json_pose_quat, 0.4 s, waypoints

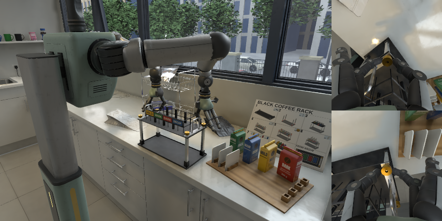R 547 -278 206, 0 0 -100, -14 -99 0, 23, tips 0 -22 144, 23 90 139, 0 19 146, -23 91 139. L 537 80 207, 1 0 -100, 77 -64 0, 23, tips 0 23 144, 23 -91 139, 0 -18 146, -23 -89 140. Base. Camera -325 -874 661, 66 67 -34, 71 -71 -2
{"right": {"position": [0.547, -0.278, 0.206], "rotation": [0.001, 0.997, -0.072, 0.000], "gripper": 0.023, "thumb": [0.000, -0.022, 0.144], "index": [0.023, 0.090, 0.139], "middle": [0.000, 0.019, 0.146], "ring": [-0.023, 0.091, 0.139]}, "left": {"position": [0.537, 0.080, 0.207], "rotation": [0.000, 0.907, 0.422, 0.005], "gripper": 0.023, "thumb": [0.000, 0.023, 0.144], "index": [0.023, -0.091, 0.139], "middle": [0.000, -0.018, 0.146], "ring": [-0.023, -0.089, 0.140]}, "base": [0.000, 0.000, 0.000]}

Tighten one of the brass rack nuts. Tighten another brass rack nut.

{"right": {"position": [0.548, -0.279, 0.207], "rotation": [0.000, 1.000, -0.019, -0.001], "gripper": 0.025, "middle": [0.000, 0.020, 0.146]}, "left": {"position": [0.537, 0.079, 0.206], "rotation": [-0.001, 0.883, 0.469, 0.005], "gripper": 0.027, "thumb": [0.000, 0.024, 0.144], "index": [0.023, -0.098, 0.133], "middle": [0.000, -0.022, 0.146], "ring": [-0.023, -0.096, 0.134]}, "base": [0.000, 0.000, -0.001]}
